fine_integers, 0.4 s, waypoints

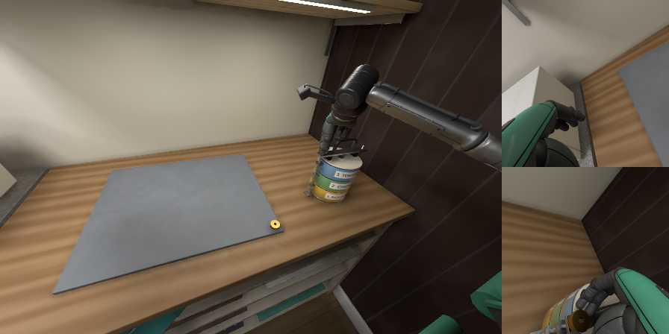R 500 -429 200, 0 -1 -100, 70 -71 0, 26, tips 16 25 125, 24 66 125, 6 66 126, -9 40 58, -22 41 52. L 419 331 313, 0 0 -100, -98 -17 0, 96, tips 15 12 123, 21 -106 124, 4 -106 125, -13 -107 122, -28 -104 102. Base. Camera 151 -33 460, 74 -32 -59, -36 -93 5
49990,-42944,19974,29040,11865,-91,2604,1614,2495,12471,2388,6637,12545,632,6562,12570,-912,4044,5754,-2201,4055,5177,41862,33150,31301,-24059,20183,37,9600,1513,1200,12309,2106,-10570,12422,401,-10625,12528,-1250,-10686,12156,-2812,-10445,10217,0,0,0

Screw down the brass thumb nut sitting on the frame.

49942,-42826,19925,21300,23082,-8,3021,1528,2399,12467,2383,6831,12539,631,6863,12567,-1011,3994,6105,-2100,3905,5427,41819,33120,31331,-24044,20202,19,9600,1513,1200,12309,2106,-10570,12422,401,-10625,12528,-1250,-10686,12156,-2812,-10445,10217,5,-2,2
